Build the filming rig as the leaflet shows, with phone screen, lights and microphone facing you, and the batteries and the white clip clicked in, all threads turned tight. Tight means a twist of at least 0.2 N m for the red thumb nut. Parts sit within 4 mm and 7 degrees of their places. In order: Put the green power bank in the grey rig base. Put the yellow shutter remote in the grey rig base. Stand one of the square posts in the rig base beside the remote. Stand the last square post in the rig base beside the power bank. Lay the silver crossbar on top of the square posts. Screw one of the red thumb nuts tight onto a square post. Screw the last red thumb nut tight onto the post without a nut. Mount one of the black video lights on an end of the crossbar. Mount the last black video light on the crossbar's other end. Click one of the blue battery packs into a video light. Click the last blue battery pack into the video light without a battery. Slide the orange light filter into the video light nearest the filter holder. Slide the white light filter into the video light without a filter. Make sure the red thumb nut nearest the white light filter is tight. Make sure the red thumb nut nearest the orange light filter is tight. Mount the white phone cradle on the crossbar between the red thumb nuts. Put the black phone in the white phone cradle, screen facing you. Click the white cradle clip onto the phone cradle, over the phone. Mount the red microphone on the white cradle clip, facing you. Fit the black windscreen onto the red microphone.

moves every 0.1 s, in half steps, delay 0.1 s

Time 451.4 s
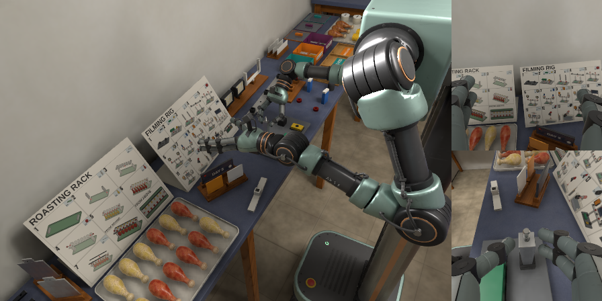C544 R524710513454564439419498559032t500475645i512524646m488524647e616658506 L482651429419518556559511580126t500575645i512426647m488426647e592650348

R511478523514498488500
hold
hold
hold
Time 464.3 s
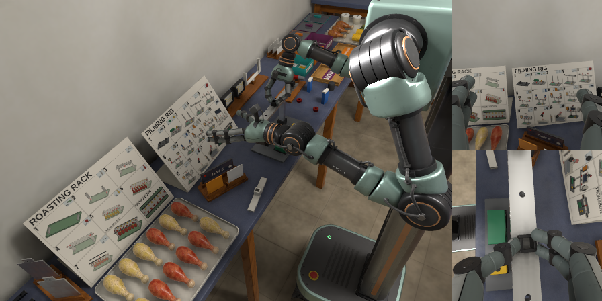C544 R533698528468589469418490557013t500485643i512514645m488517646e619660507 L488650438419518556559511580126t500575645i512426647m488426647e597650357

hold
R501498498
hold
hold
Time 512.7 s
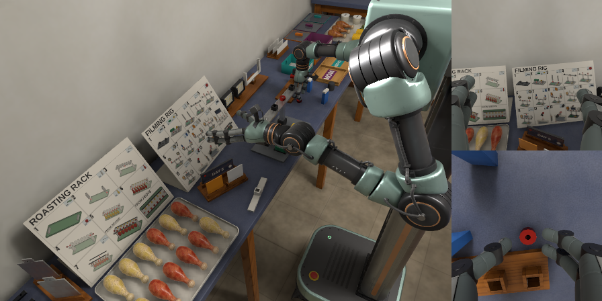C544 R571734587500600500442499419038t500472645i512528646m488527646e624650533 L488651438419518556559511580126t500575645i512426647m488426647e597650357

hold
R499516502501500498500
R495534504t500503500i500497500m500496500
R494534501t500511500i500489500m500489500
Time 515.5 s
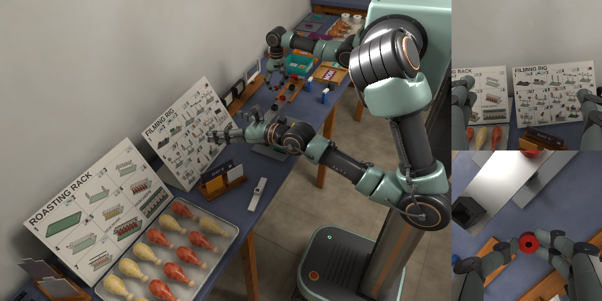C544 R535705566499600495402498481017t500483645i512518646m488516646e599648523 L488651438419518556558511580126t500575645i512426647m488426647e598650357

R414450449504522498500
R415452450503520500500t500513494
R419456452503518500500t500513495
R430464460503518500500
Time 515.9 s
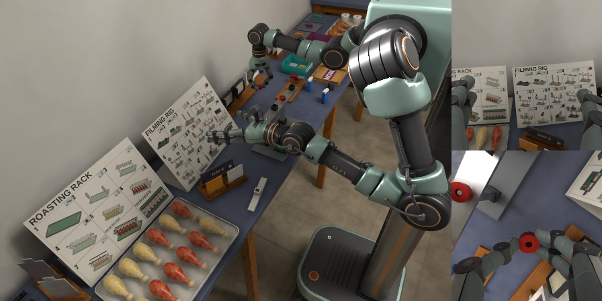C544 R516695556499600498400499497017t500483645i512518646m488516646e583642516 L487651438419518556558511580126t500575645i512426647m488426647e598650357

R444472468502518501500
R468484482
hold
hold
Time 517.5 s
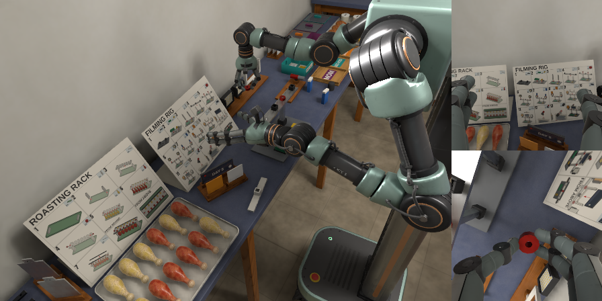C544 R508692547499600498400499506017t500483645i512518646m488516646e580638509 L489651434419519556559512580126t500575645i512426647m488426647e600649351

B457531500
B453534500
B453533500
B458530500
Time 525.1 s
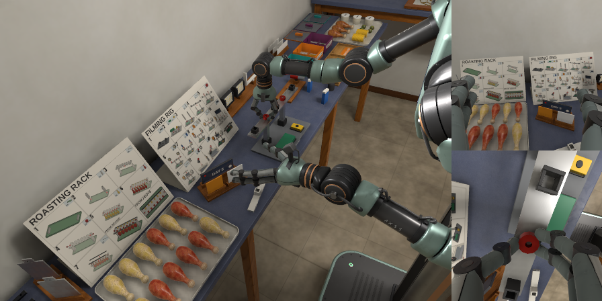C544 R522704512500600501597500475019t500482645i512519646m488517646e592635476 L505651398419518556559511580126t500575645i512426647m488426647e615650318

Rt500497500i500503500m500503500
Rt500497500i500503500m500503500
Rm500503500
Rt500498500i500501500m500503500
Rt500498500
Rt500498500i500501500m500502500
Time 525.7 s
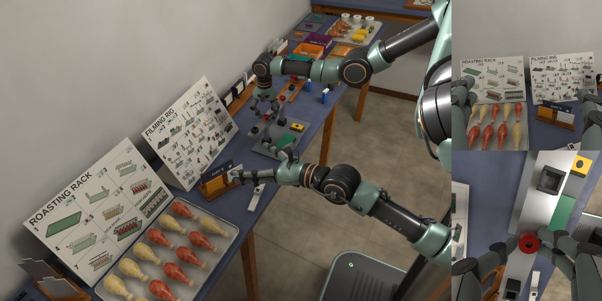C544 R521704512500600501597500475027t500478645i512522646m488522646e592635476 L505651399419518556559511580126t500575645i512426647m488426647e615650317

R503496500500494500500t500498500
R503496500500458500500
R502498497500418500500
R502500497498400499500
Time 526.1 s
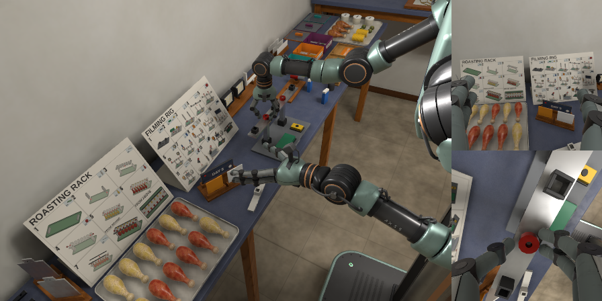C544 R522704512500600501600500505030t500476645i512523646m488523646e592635476 L505651398419518556559511580126t500575645i512426647m488426647e615650318

R502498497500394500500
R504496498500396500500
R505498496500396500500
R504498498500396500500
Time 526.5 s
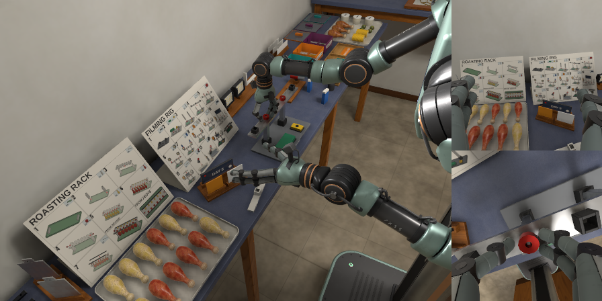C544 R522704511500600500568500574030t500476645i512523646m488523646e593635476 L505651398419518556559511580126t500575645i512426647m488426647e615650318

R506498499500394500500
R504498501500392500500
R504498501500392500500
R504498501500394500500
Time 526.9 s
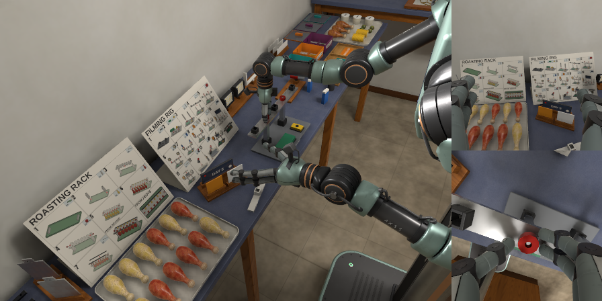C544 R522704511500600500495500600030t500476645i512523646m488523646e593636476 L505651398419518556559511580126t500575645i512426647m488426647e615650318

R504498501500396500500
R504498501500394500500
R504498501500396500500
R504498501500394500500
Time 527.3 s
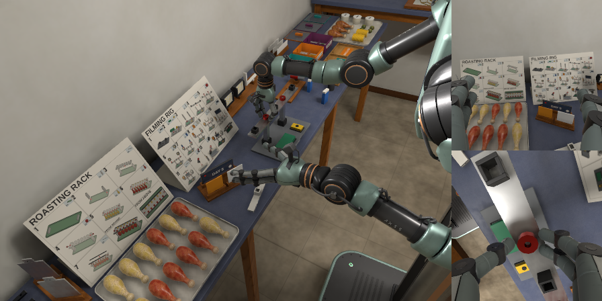C544 R523704512500600500427500569030t500476645i512523646m488523646e594636476 L505651398419518556559511580126t500575645i512426647m488426647e615650317

R504498501500392500500
R502498501500396500500
R502498501501394498500
R502498501501396498500
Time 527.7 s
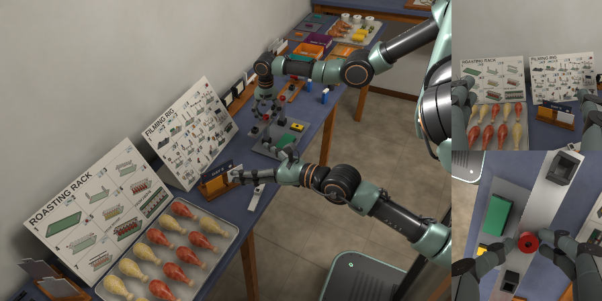C544 R523704512500600501400500498030t500476645i512523646m488523646e593636476 L505651398419518556559511580126t500575645i512426647m488426647e615650317

R502498501500394500500
R502498501500396500500
R500498500500394500500
R500498500500396500500
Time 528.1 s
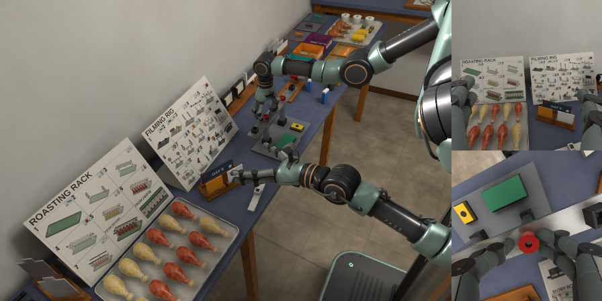C544 R522704512500600501431500428030t500476645i512523646m488523646e593636476 L505651398419518556559511580126t500575645i512426647m488426647e615650317

R500496500500394500500
R500498500500394500500
R500498500500396500500
R501498498500394500500
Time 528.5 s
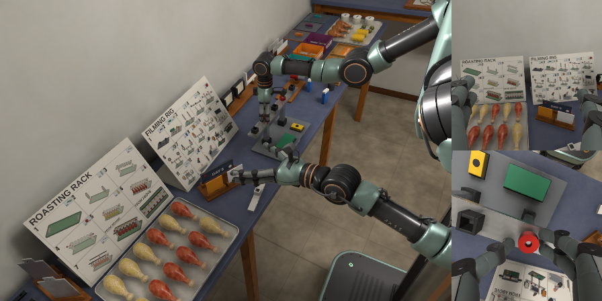C544 R522704512500600500501500400030t500476645i512523646m488523646e593635477 L505651398419518556559511580126t500575645i512426647m488426647e615650318

R501498498500394500500t500503500i500497500m500497500
R500500497500394500500t500504500i500496500m500496500
R500500497500402500500i500496500m500496500
R502498497500438500500t500504500i500496500m500496500
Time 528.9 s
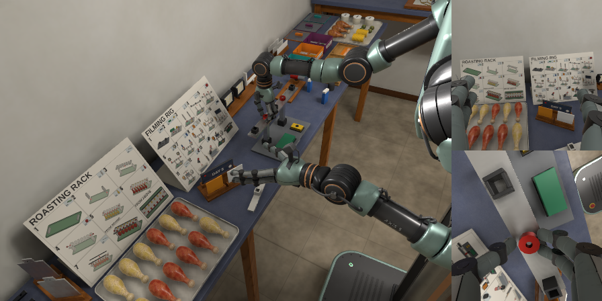C544 R521704512500600500570500429024t500479645i512520646m488520646e592634477 L505651398419518556559511580126t500575645i512426647m488426647e615650318

R503498500500484500500i500501500m500496500
R503498500500540500500t500504500m500496500
R504498501500582500500t500502499i500497499m500498499
R504498501500602500500t500509496i500490497m500493497
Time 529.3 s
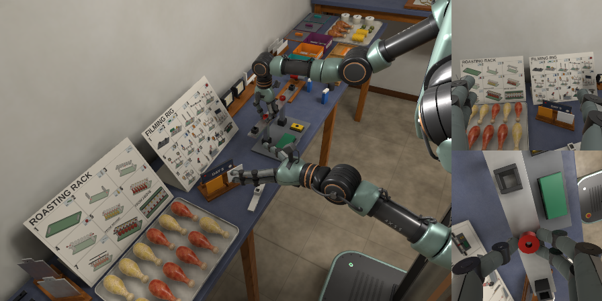C544 R522704512500600500554500416020t500482645i512521646m488517646e592635477 L505651398419518556559511580126t500575645i512426647m488426647e615650318

R504498501500606500500t500515493i500485495m500489495
R504498501500604500500t500516493i500486495m500488495
R504498501500604500500t500516493i500485495m500488496
R506498499502606501500t500517493
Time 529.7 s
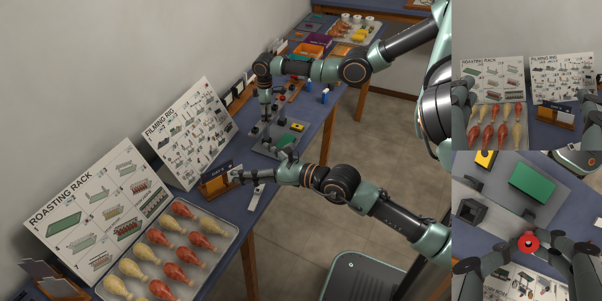C544 R522704512500600500479500402016t500483644i512518646m488515645e592635477 L505651399419518556559511580126t500575645i512426647m488426647e615650318

R506496499502604501500i500485495
R504498498500606500500m500488496
R504498498500606500500t500518492i500484494
R504498498500608500500
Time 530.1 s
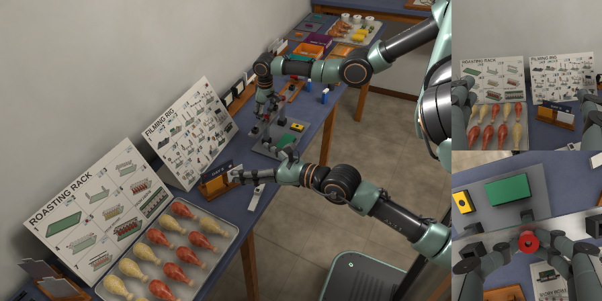C544 R522704512500600500416500445016t500484644i512518646m488515646e593635476 L505651399419518556559511580126t500575645i512426647m488426647e615650317

R504498498500604500500t500519491m500487495
R502498497500604500500i500483494
R502498497502604501500
R501498496502608501500t500520491
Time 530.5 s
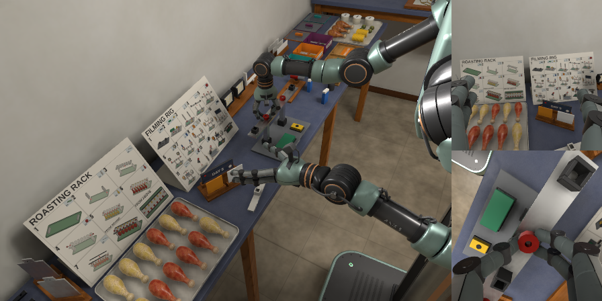C544 R523704512500600500402500518016t500484644i512518646m488515645e593636476 L505651399419518556559511580126t500575645i512426647m488426647e615650318

R501498496499608502500
R501498496499606502500
R501498496500604500500
R500498497500606500500
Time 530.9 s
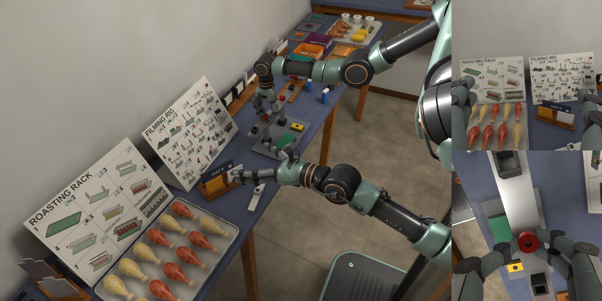C544 R523704512500600500443500582016t500484644i512518646m488515646e593636476 L505651399419518556559511580126t500575645i512426647m488426647e615650318

R500498497500608500500
R498498499500606500500
R498498499500606500500
R498498499502606501500
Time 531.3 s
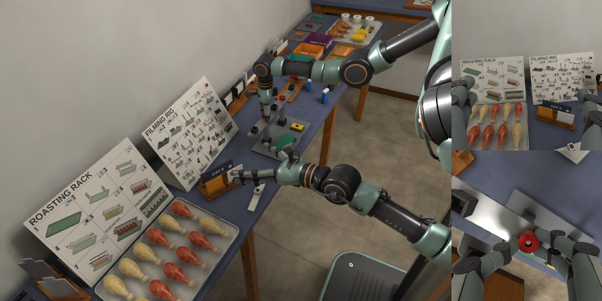C544 R522704511500600500517500598015t500484644i512518646m488515645e593635476 L505651398419518556559511580126t500575645i512426647m488426647e615650318

R500498500502606501500
R500498500500606500500
R502498501500604500500
R500498503500604500500
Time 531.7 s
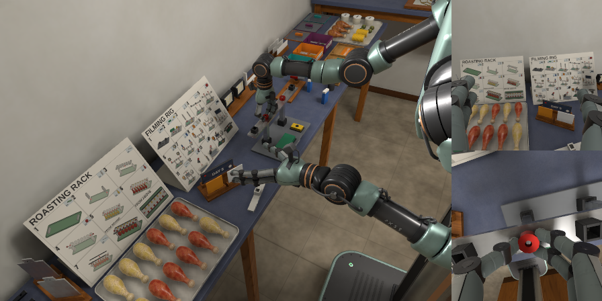C544 R522704511500600500582500557015t500484644i512518646m488515645e592635476 L505651398419518556559511580126t500575645i512426647m488426647e615650318

R500498503500606500500
R503498502500608500500
R503498502502598501500
R503498500502562501500
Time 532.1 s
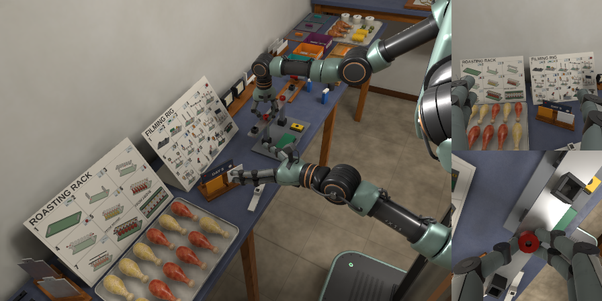C544 R521705512500600500599500484015t500484644i512518646m488515645e592634476 L505651398419518556559511580126t500575645i512426647m488426647e615650317

R503498500
hold
Ri500482493
Rt500515493i500486495m500490496
Rt500505498i500495499m500497499
R502498501t500499500i500501500m500501500
Rt500498500i500502500m500502500
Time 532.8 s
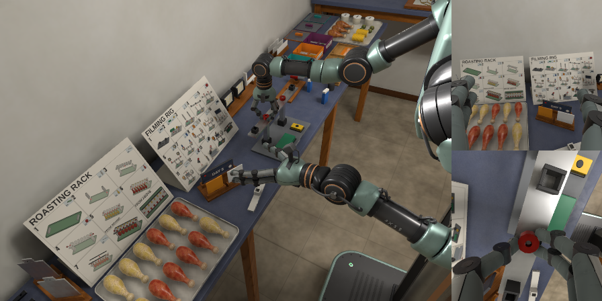C544 R522704512500600501597500476017t500483644i512519646m488516646e592634476 L505651398419518556559511580126t500575645i512426647m488426647e615650318

Rt500497500i500503500m500503500
Rt500497500i500503500m500503500
Ri500503500m500503500
Ri500501500
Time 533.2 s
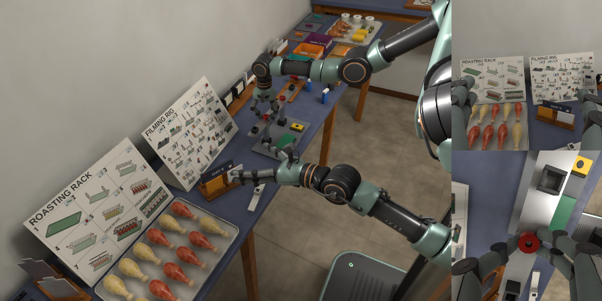C544 R521705512500600501597500476024t500479645i512522647m488519646e592634476 L505651398419518556559511580126t500575645i512426647m488426647e615650318

hold
hold
R501496498499494502500t500499500m500502500
R501496498500458500500t500498501
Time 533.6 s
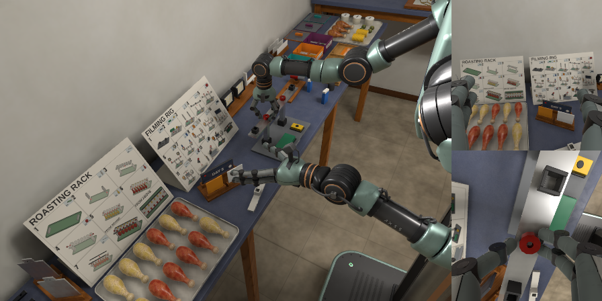C544 R521704512500600500597500477026t500478645i512523647m488521646e592634476 L505651398419518556559511580126t500575645i512426647m488426647e615650318

R504496498500418500500t500497501m500502501
R502496497500398500500i500501500
R504496498500394500500
R504496498500394500500m500501500
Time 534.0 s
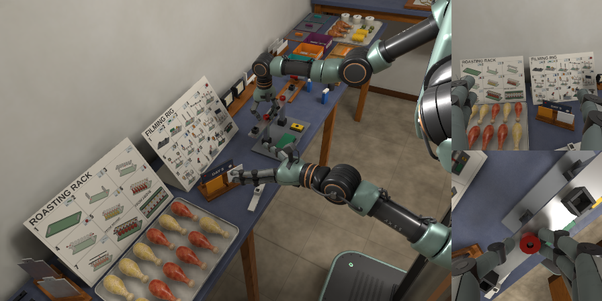C544 R521704512500600501590500543030t500476645i512523647m488523647e592635476 L505651398419518556559511580126t500575645i512426647m488426647e615650318

R504496498500396500500
R504496498500396500500
R504498498500394500500
R506498499500396500500
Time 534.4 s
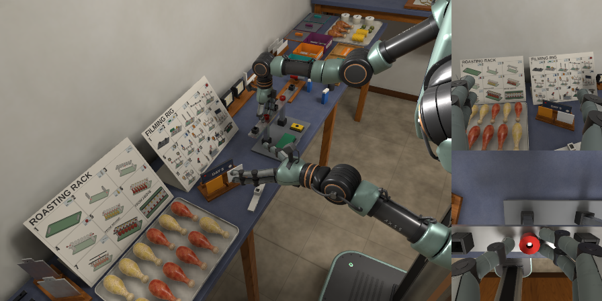C544 R522704511500600500534500594031t500476645i512524647m488524647e593636476 L505651398419518556559511580126t500575645i512426647m488426647e615650318

R504498501500394500500
R504498501500394500500
R504498501500394500500
R504498501500396500500
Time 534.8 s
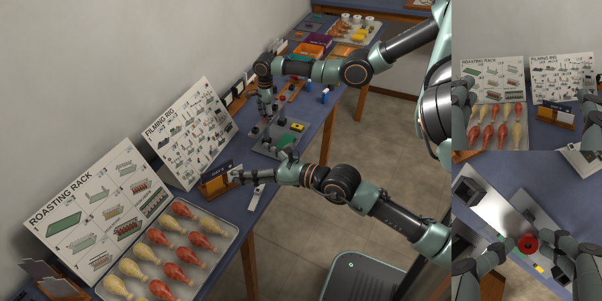C544 R522704512500600500458500591031t500476645i512524647m488524647e593636476 L505651398419518556559511580126t500575645i512426647m488426647e615650317

R504498501500394500500
R503498500500396500500
R502498501500396500500
R502498501500392500500
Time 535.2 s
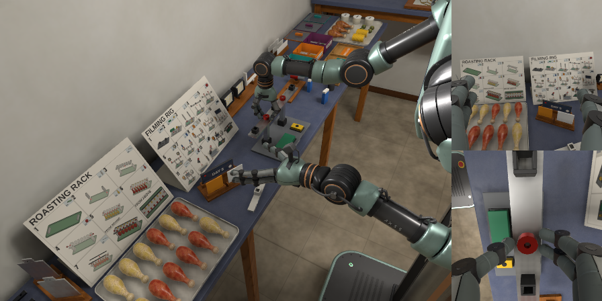C544 R522704512500600500406500535031t500476645i512524647m488524647e593636476 L505651398419518556559511580126t500575645i512426647m488426647e615650317

R503498502500396500500
R502498501500394500500
R502498501500394500500
R502498501500394500500
